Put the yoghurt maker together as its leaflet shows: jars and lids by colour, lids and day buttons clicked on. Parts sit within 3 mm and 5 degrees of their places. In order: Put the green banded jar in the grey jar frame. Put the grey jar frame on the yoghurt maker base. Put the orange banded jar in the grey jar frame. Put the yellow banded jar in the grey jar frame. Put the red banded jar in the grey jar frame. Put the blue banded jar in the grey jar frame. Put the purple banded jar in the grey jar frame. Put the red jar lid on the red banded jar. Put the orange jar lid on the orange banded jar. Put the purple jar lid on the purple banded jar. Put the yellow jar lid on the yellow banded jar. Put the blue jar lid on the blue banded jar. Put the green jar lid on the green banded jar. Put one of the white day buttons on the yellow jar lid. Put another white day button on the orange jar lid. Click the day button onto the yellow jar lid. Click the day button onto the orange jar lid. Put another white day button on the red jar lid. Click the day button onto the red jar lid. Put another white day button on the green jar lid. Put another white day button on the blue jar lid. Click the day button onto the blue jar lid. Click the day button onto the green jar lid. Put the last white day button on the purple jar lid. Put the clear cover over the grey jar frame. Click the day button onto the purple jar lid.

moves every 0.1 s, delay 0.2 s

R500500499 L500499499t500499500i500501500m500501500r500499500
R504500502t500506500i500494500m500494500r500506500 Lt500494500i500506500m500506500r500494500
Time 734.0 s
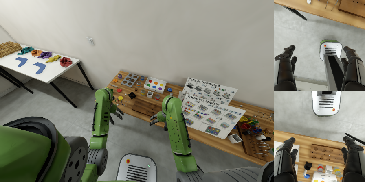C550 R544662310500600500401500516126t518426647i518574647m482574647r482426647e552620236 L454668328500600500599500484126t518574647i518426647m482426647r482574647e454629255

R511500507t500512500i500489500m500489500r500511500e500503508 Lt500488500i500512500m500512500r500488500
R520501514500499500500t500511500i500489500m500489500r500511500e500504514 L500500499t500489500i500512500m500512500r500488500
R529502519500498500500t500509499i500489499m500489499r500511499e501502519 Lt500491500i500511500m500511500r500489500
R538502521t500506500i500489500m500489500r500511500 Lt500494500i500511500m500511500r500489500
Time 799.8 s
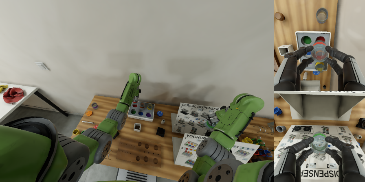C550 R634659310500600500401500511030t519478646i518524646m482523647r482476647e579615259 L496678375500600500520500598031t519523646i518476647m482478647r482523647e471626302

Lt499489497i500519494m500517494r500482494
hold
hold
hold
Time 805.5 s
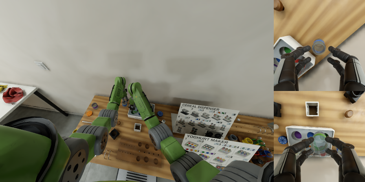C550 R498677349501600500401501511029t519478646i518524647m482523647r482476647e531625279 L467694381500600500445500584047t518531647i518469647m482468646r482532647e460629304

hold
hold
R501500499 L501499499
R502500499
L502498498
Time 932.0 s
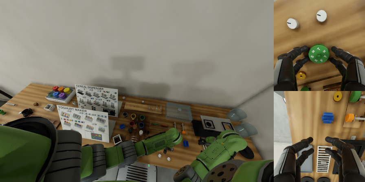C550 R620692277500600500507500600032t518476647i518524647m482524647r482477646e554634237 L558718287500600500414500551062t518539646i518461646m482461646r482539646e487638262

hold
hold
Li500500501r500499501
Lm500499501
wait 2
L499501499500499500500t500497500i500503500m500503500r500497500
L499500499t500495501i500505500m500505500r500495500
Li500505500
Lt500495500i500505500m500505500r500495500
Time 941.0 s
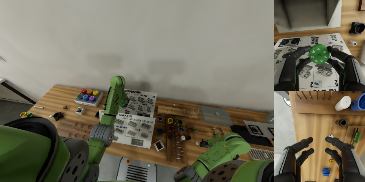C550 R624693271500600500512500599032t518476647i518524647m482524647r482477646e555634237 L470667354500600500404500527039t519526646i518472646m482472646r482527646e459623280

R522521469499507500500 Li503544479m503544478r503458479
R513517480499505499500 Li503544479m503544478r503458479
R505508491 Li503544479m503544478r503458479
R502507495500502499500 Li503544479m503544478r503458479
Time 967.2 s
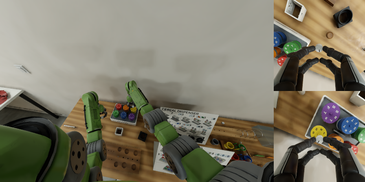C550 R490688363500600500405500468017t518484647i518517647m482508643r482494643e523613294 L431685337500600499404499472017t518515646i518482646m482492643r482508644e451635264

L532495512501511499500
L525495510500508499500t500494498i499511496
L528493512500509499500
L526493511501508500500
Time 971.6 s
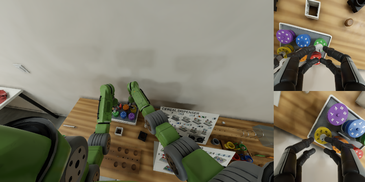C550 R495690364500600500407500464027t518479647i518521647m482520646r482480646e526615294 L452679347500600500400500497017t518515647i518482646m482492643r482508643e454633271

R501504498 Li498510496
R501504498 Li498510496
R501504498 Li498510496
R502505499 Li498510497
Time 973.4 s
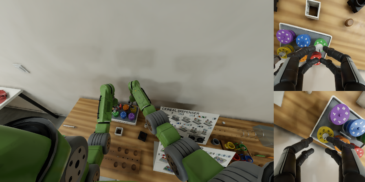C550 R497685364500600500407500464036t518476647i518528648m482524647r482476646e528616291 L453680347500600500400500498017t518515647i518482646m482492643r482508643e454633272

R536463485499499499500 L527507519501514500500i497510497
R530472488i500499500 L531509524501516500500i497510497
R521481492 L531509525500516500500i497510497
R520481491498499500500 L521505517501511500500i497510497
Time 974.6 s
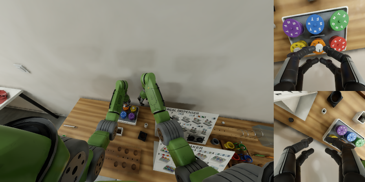C550 R518661355500600501408500462032t518476647i518524647m482524647r482476646e539614281 L475687366500600499408501538017t518516647i518482646m482492643r482508643e462631291

Li497510497
Li497510497
Li497510497
Li497510497
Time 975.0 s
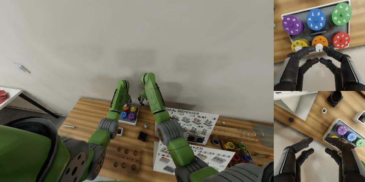C550 R518661354500600501408500462032t518476647i518524647m482524647r482476646e539614281 L476687366500600500408500540017t518515647i518482646m482492643r482508643e462631290

Li497510496
Li497510496
Li497510496
Li497510497
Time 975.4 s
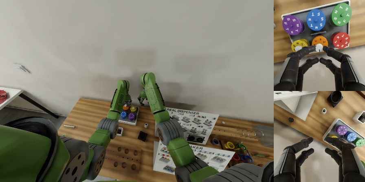C550 R518661355500600500408500462032t518476647i518524647m482524647r482476646e538614281 L476687366500600500408500540017t518516647i518482646m482492643r482508643e462631290

Li497510497
L500501500i497510497
L499506501500498500500i497510497
L498509501i497510497
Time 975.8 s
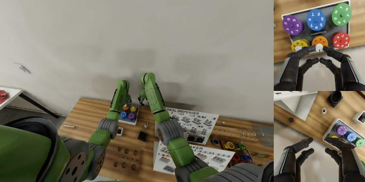C550 R518661355500600501408500462032t518476647i518524647m482524647r482476646e539614281 L476687366500600500408500540017t518515647i518482646m482492643r482508643e462631290

L499511499i496510497
L500510499i496510497
L500509498i496510497
L500506499i496510496
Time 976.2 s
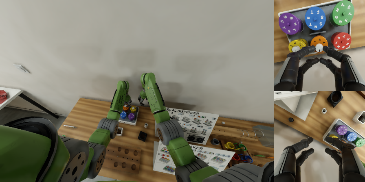C550 R518661354500600500408500462032t518476647i518524647m482524647r482476646e539614281 L475691366500600500407500538017t518515647i518482646m482492643r482508643e461632290

L500504499i496510496
L500502499i496510496
L501501499i496510497
Li496510497
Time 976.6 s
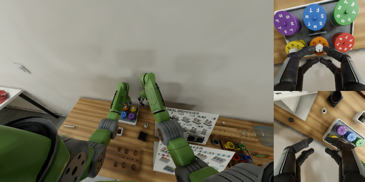C550 R518661355500600501408500462032t518476647i518524647m482524647r482476646e539614281 L475694366500600500407500538017t518516647i518483646m482492643r482508643e461633290

Li496510497
Li496510497
L500500499i496510497
Li496510497
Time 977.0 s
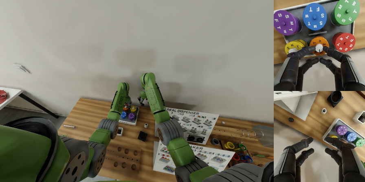C550 R518661355500600501408500462032t518476647i518524647m482524647r482476646e539614281 L475695366500600500407500538017t518515647i518482646m482492643r482508643e461633290

Li496510497
Li496510497
Li496510497
R500500499 Li496510497
Lt500496499i498505499
Lt500501500i500501500
Li500499500m500499500r500501500
Lt500502500i500498500m500498500r500502500
Lt500502500i500498500m500497500r500503500
Lt500503500i500497500m500496500r500504500
L500497499t500504500i500496500
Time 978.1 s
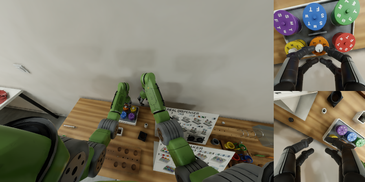C550 R518662355500600501408500462032t518476647i518524647m482524647r482476646e538614281 L475695366500600500407500538020t518517647i518481647m482491643r482508643e461633290

L500493499t500504500
L500490499i500499500m500496501r500505501
L500489499t500501500i500502500m500494502r500506502
L498490499t500499500m500493503r500507503
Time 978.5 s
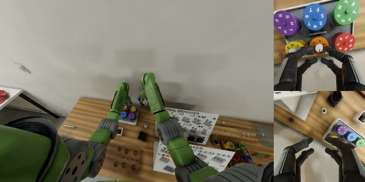C550 R518662355500600500408500462032t518476647i518524647m482524647r482476646e539614281 L475694366500600500407500538028t518521647i518477647m482488643r482512643e461633290

L494493501t500499500r500505502
L491498502m500497501
L490500504r500502500
L492502503m500499500
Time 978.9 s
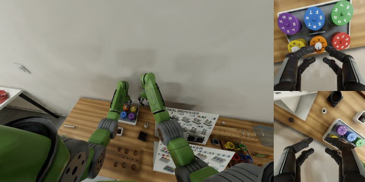C550 R518662355500600501408500462032t518476647i518524647m482524647r482476646e538614281 L473690367500600500407500538026t518521647i518479647m482481646r482519646e461632291

L496502501
L499503499m500499500
L501504498
L501505498
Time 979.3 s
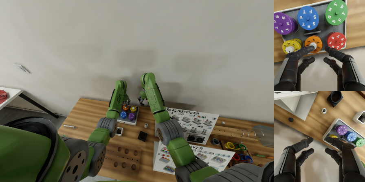C550 R518662355500600500408500462032t518476647i518524647m482524647r482476646e539614281 L471691368500600500407500538026t518521647i518479647m482480646r482520646e460632291

L500505499
L500505499
L500505498i500498501
hold
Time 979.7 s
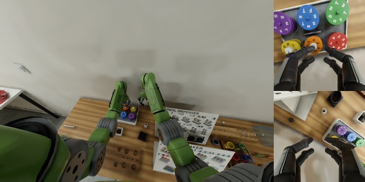C550 R518662355500600501408500462032t518476647i518524647m482524647r482476646e538614281 L471692369500600500407500538025t518521647i518480646m482479646r482521646e460632292

Li500497502
hold
Li500496503
hold
L499502499t500501500i500494503m500499500r500501500
L499498498i500494503
L497492497i500494503
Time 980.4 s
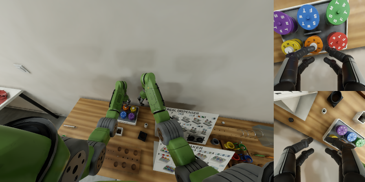C550 R518662355500600501408500462032t518476647i518524647m482524647r482476646e538614282 L471692369501600500407501538025t518521647i518480646m482479646r482521646e460632293

L493485495i500494502
L484482490500499500500i500500499
L472487483500498501500i500503498
L462493477500498501500
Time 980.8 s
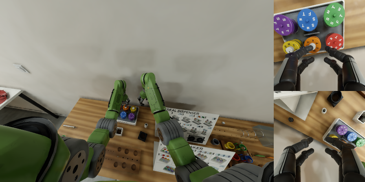C550 R518662354500600500408500462032t518476647i518524647m482524647r482476646e538614281 L467687366500600500407500537031t518522647i518475648m482478646r482521646e459632289

L455497474500498500500
L451498473499498500500
L451500472499498500500
L452500471499498501500
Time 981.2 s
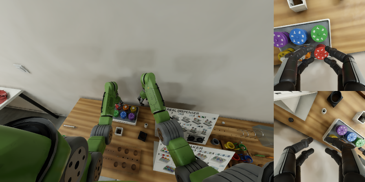C550 R518661355500600501408500462032t518476647i518524647m482524647r482476646e539614281 L450686357500600500406500535028t518522647i518478647m482478646r482521646e453634280

L452500469500498501500
L453500468500498501500
L454500467499497501500
L454500466499497501500
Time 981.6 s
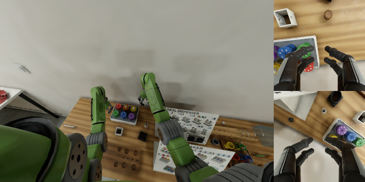C550 R518662355500600500408500462032t518476647i518524647m482524647r482476646e539614281 L430686344501600501405500532028t518522647i518478647m482478646r482521646e449636270

L455499465
L457499463499498500500
L459498462499497501500
L461498459500497501500
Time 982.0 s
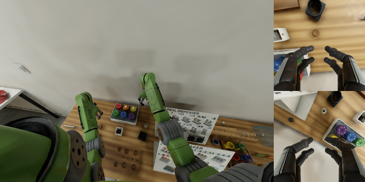C550 R518662355500600500408500462032t518476647i518524647m482524647r482476646e539614281 L413686332500600500404500529028t518522647i518478647m482478646r482521646e448636265

L463497457500498501500
L465496454499498501500
L468496452499498501500
L472496451499498500500
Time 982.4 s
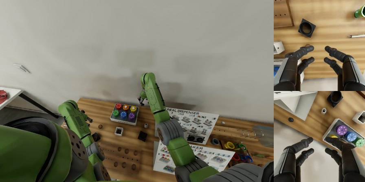C550 R518662355500600500408500462032t518476647i518524647m482524647r482476646e539614282 L396685313500600500403500525028t518522647i518478647m482478646r482521646e448635257

L475495449499498500500
L477494448499498501500
L480494446499497501500
L482494445
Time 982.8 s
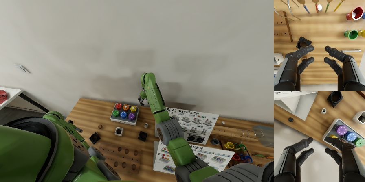C550 R518662355500600500408500462032t518476647i518524647m482524647r482476646e539614282 L385683293501600500403500523028t518522647i518478647m482478646r482522646e450634253

L484494445499498500500
L485494445499498500500
L486494444499497500500
L487500447
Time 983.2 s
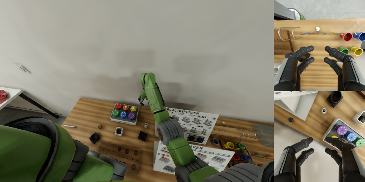C550 R518662355500600500408500462032t518476647i518524647m482524647r482476646e539614282 L378681273501600501402500520028t518522647i518478647m482478646r482522646e451632251

L487509451499498501500
L490524465499498501500
L495541483499498500500
L498541496499498500500
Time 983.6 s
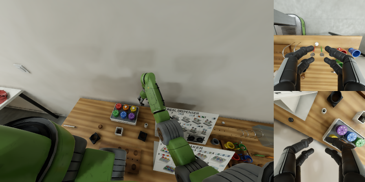C550 R518662355500600501408500462032t518476647i518524647m482524647r482476646e539614282 L373684252500600501401500516028t518522647i518478647m482478646r482522646e449632250

L500524500
L500511500
L501510499
L501519500
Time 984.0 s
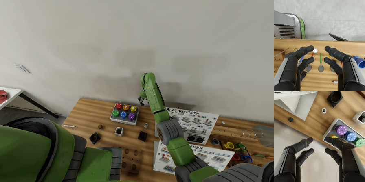C550 R518662355500600500408500462032t518476647i518524647m482524647r482476646e539614282 L372696251501600500401501514028t518522647i518478647m482478646r482522646e449636250

L501530500
L500529500
L500515499
hold
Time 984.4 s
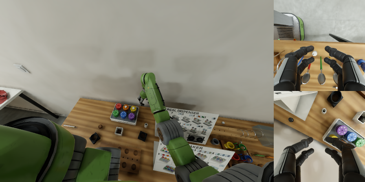C550 R518662355500600501408500462032t518476647i518524647m482524647r482476646e539614282 L372706251501600500401501514028t518522647i518478647m482478646r482522646e448639250

hold
hold
hold
hold
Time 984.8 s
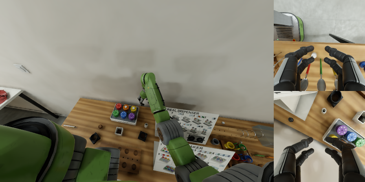C550 R518662355500600500408500462032t518476647i518524647m482524647r482476646e539614282 L372707251500600500401500514028t518522647i518478647m482478646r482522646e449639250

hold
L500509504504500500500
L500517509507500500500
L501518508507499500500
L502514505505500500500
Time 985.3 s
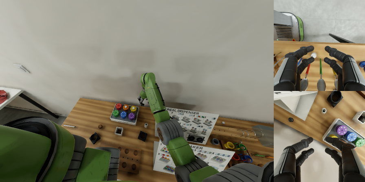C550 R518662355500600500408500462032t518476647i518524647m482524647r482476646e539614282 L372708252500600502401500514028t518522647i518478647m482478646r482522646e449640250

L501510502
L501508500501500500500
L501505499
L501503499
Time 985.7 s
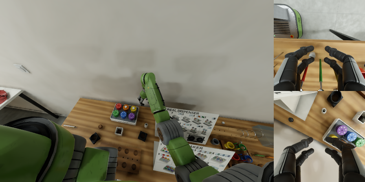C550 R518662355500600501408500462032t518476647i518524647m482524647r482476646e539614282 L372715255501600509401500514028t518522647i518478647m482478646r482522646e448641250

L500502499
L501503499
L501503498m500500501
L500502497499500500500
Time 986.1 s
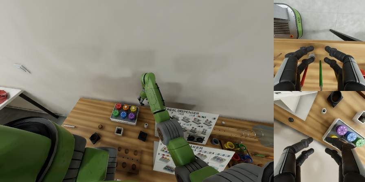C550 R518662355500600500408500462032t518476647i518524647m482524647r482476646e539614282 L372717255501600509401500514028t518522647i518478647m482478646r482522646e447641250

R500499499 L500502495498500501500
L500502494497500501500
L500502492496500501500m500498502
L500502492
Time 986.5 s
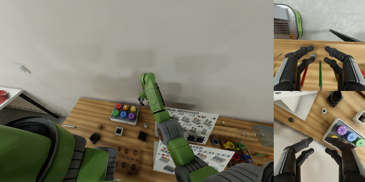C550 R518662355500600501408500462032t518476647i518524647m482524647r482476646e539614282 L372717254501600508401500514028t518522647i518478647m482480646r482522646e447642250

L501502494498500501500m500496502
L501501497
L501498499499500500500m500494503
L502494499499500500500
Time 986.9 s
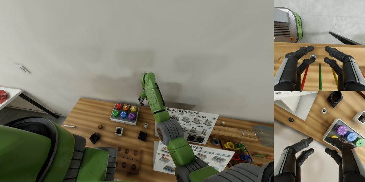C550 R518662355500600501408500462032t518476647i518524647m482524647r482476646e538614282 L371716252500600504401499514028t518522647i518478647m482481646r482522646e447641250

L507491498498500500500m500495502
L512490498m500499500
L515492498498500500500m500502498
L514494497498500501500
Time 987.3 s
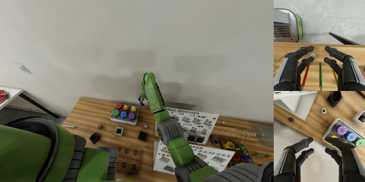C550 R518661355500600500408500462032t518476647i518524647m482524647r482476646e539614282 L373714251500600502401500514028t518522647i518478647m482475648r482522646e451641250

hold
L503499499
L500500499
hold
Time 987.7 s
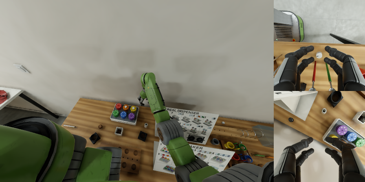C550 R518661355500600500408500462032t518476647i518524647m482524647r482476646e538614282 L377712251499600500401499514028t518522647i518478647m482478646r482522646e454641250

hold
hold
hold
hold
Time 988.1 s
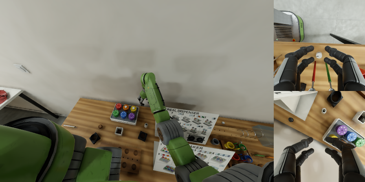C550 R518661355500600501408500462032t518476647i518524647m482524647r482476646e539614282 L377712251499600500401499514028t518522647i518478647m482478646r482522646e454641250

L501504499499498499500
L501509500499496499500
L501512500
L501511499
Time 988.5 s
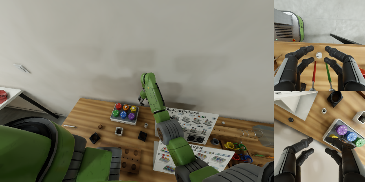C550 R518661355500600501408500462032t518476647i518524647m482524647r482476646e539614282 L377714251500600500401500512028t518522647i518478647m482478646r482522646e453641250

L501508499
L502506499
L501502500
L500500500
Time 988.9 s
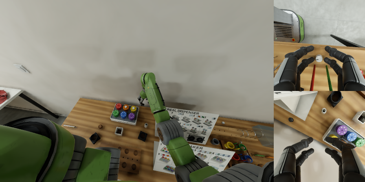C550 R518661355500600501408500462032t518476647i518524647m482524647r482476646e539614282 L378718251500600499401501510028t518522647i518478647m482478646r482522646e453642250

L500500501
hold
L501501500
L501502499
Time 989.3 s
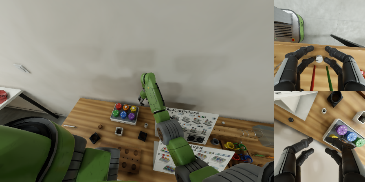C550 R518661355500600500408500462032t518476647i518524647m482524647r482476646e539614282 L378719252500600499401500510028t518522647i518478647m482478646r482522646e453642250

hold
hold
hold
hold
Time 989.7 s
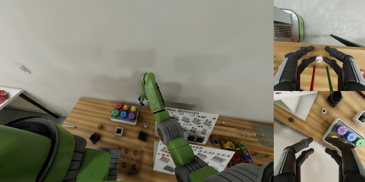C550 R518662355500600501408500462032t518476647i518524647m482524647r482476646e539614282 L377719252500600499401500510028t518522647i518478646m482478646r482521646e453642250

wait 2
Lm500501501
hold
Lt500501500
hold
Lt500497500i500502500m500503500r500498500
Lt500495500i500505500m500505500r500496500
L500500499
Lt500495500i500505500m500505500r500496500
Lt500496500i500505500m500505500r500496500
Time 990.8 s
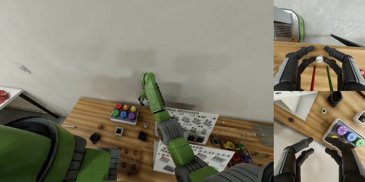C550 R518662355500600501408500462032t518476647i518524647m482524647r482476646e539614282 L377719252500600500401500510021t518518647i518481646m482481647r482519646e453642250

Lt500499500i500501500m500502500r500499500
Lt500498499i500504499m500506498r500496499
Lt500495498i500508497m500511496r500491497
L501500499t500495498
